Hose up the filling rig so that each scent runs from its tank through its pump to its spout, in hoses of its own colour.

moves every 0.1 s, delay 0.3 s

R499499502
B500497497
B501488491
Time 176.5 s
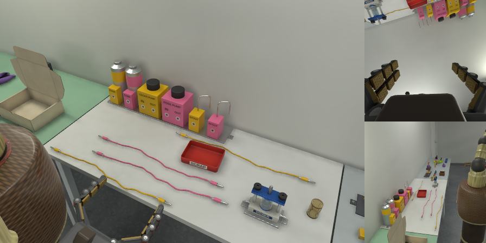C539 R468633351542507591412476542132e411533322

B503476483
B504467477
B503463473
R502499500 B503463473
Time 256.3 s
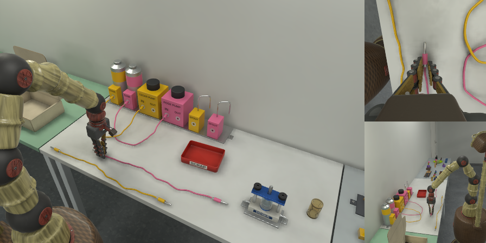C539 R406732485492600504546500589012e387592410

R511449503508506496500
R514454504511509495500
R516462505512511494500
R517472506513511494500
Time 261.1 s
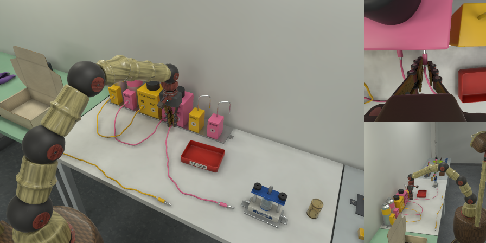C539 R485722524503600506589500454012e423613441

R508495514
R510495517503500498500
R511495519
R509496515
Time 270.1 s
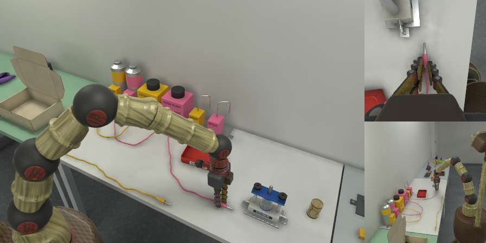C539 R531734419508600496451500413012e441607399

R496449501502497495500
R495448502502495493500
R494448504503493490500
R492449506503492488500
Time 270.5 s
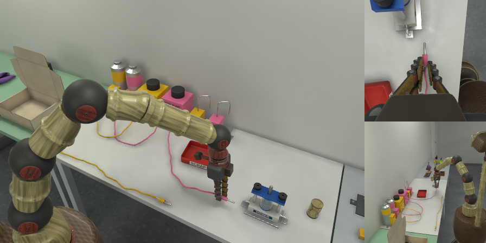C539 R531721420510599497452502412012e434602397

R490456506503491486500
R491464506503491485500
R490470505503491485500
R489473505502490485500
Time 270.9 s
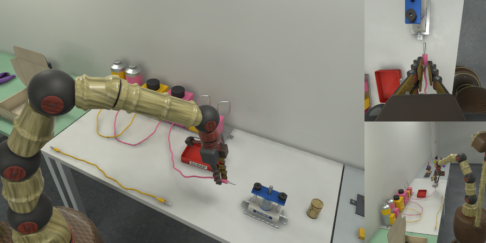C539 R528700421524597502462512408012e417593393

R486475504501489485500
R482477504499489486500
R478479502498488487500
R474481501496487488500
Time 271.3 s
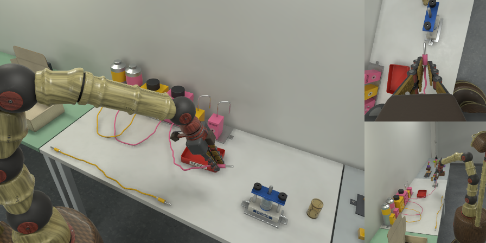C539 R525688424542590510477521405012e399588388

R470485499494486489500
R467488498493486491500
R464492497492486493500
R462494496490486495500
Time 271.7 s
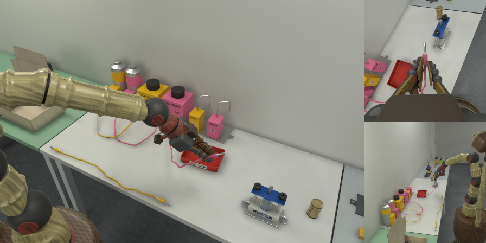C539 R516678425559578518502521402012e381586383

R462498496489486496500
R465502499489486498500
R471507504489486500500
R478511511488486502500
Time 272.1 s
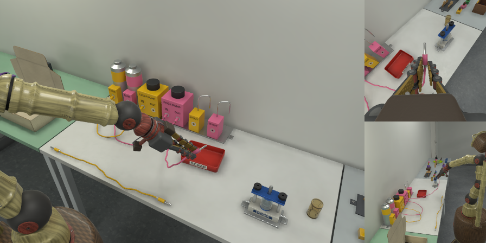C539 R501674424565573522524507403012e363587377

R488515519488486504500
R496519525489486506500
R504524531490486508500
R511526535490487509500
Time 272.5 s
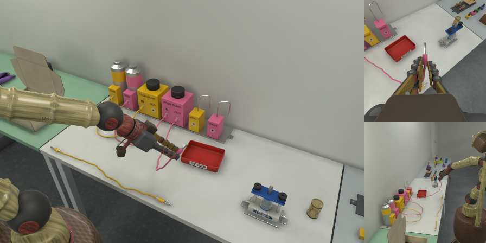C539 R488677426561576522544491411012e355589372

R516527538491489509500
R519527539493490509500
R521526538495491509500
R523524537495492510500
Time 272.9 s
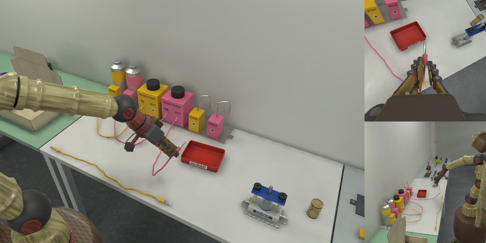C539 R489687439548585519562482424012e372586379

R524523537495493510500
R524524538496493509500
R523524538497492508500
R523523538497492508500
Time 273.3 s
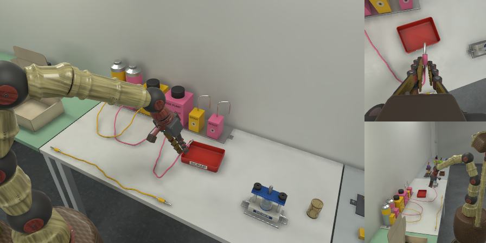C539 R498699456532593515574485435012e397588394

R523522538497493508500
R522522537497494508500
R520519534498495506500
R517515530499496505500
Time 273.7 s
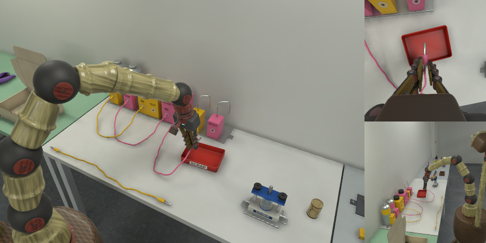C539 R509711473517598511583492444012e419598410

R513510524500497503500
R509506517
R504502508
R500498502
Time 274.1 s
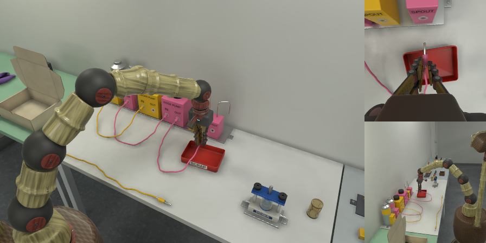C539 R518720488505600507587499451012e436611424

R498497499500500500500
hold
R499499500
R500499501
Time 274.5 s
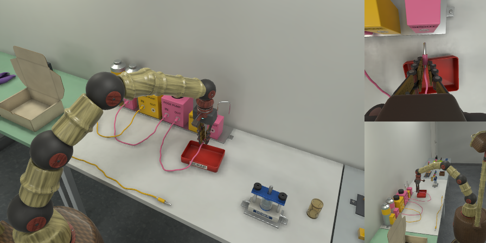C539 R521722493504600508588500452012e439615428

R502499503499499500500
R504500506499498500500
R505500509499498500500
R504500509
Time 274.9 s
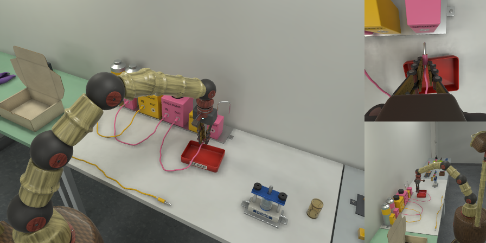C539 R521722493503600508588501452012e439616428

R504498509
R504497509
R504497509
R504498509
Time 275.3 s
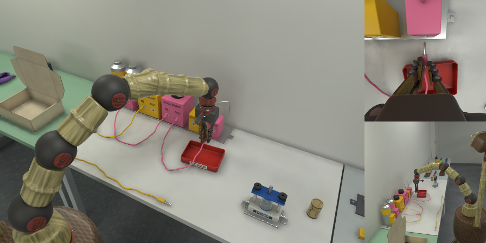C539 R523723497503600506589500454012e442619431

R504498510
R504497510
R505496510
R507496513
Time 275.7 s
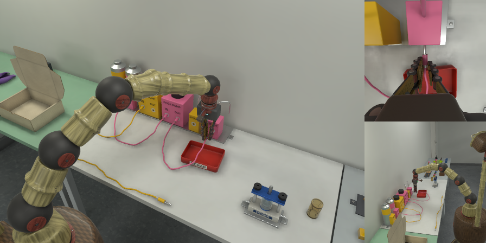C539 R525723501503600506589500455012e444623434

R507495514
R508495516
R510495519
R510494520
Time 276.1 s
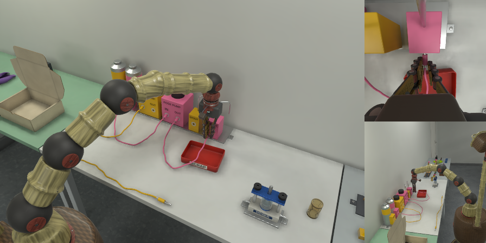C539 R527723503502600504589500455012e447627437

R508495516
R506497512
R506498511
R506499511
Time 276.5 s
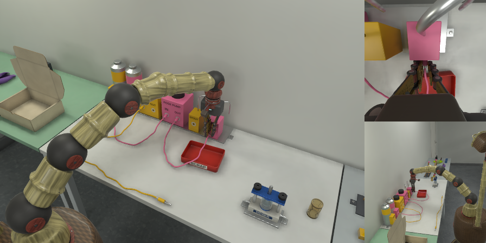C539 R528723506500600502589501455012e449632440

R505498511
R505497511
hold
hold
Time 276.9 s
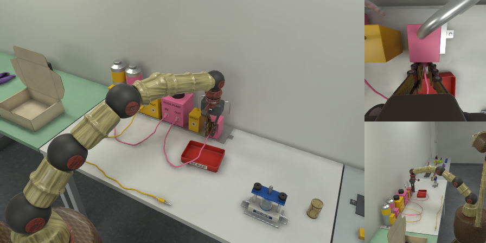C539 R529723507501600503589501454012e450632440

R504497508
R502498505
R500498502
R499499499503499498521
R498499499
hold
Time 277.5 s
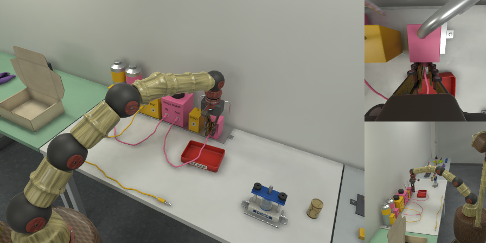C539 R529723507501600503589501454012e449631440

hold
R498498499501500499500
hold
hold
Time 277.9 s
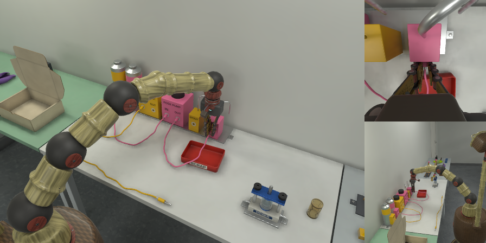C539 R529723507502600505589500455014e448629438

hold
R498497498
R495489493500501499500
R492480487501502498500
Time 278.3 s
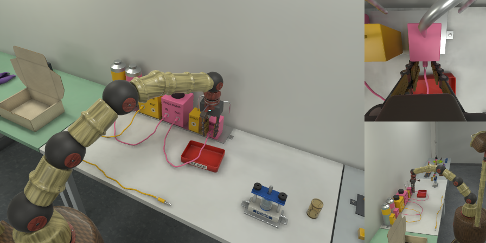C539 R529723507503600506589500455033e447628437

R488476482504504496500
R486478479506507493500
R486481478507510491500
R486485478508511491500
